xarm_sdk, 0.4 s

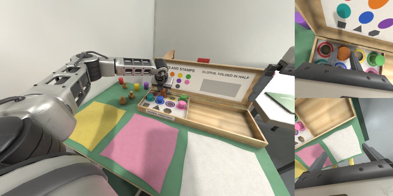R 452 -112 249, 0 0 -100, 0 -100 0, 110. L 604 285 71, 49 10 -87, 22 -98 1, 37. Base. Head 36 36. Camera 111 51 402, 65 48 -59, 59 -81 0
right.set_servo_cartesian([451.9, -111.6, 249.2, -180.0, 0.0, 0.0])
right.set_gripper_position(850)
left.set_servo_cartesian([604.2, 284.9, 70.5, 179.3, -29.9, 12.8])
left.set_gripper_position(284)
base.move(0.0, 0.0, 0.0)
head.move(36.0, 36.1)

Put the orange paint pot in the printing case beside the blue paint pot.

right.set_servo_cartesian([451.8, -111.6, 249.2, -180.0, 0.0, 0.0])
left.set_servo_cartesian([604.3, 284.8, 60.4, 179.3, -29.9, 12.7])
left.set_gripper_position(249)
head.move(35.9, 36.1)
